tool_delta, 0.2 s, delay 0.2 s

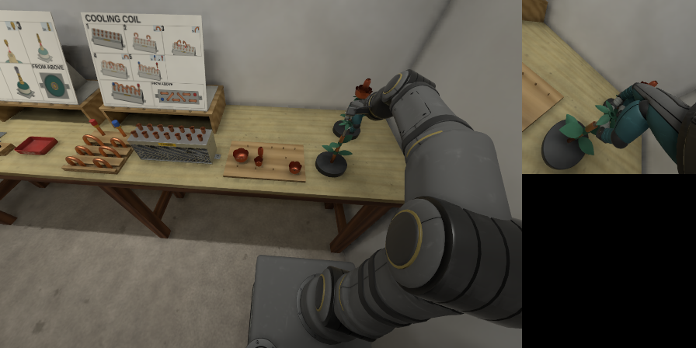R 258 372 464, -9 99 7, 10 -6 99, 4, tips 14 26 91, 15 47 92, 5 37 56. Camera 547, 0 79 61, 100 0 0

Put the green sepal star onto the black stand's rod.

R497498532500500500497t500502499i500497499m500500500
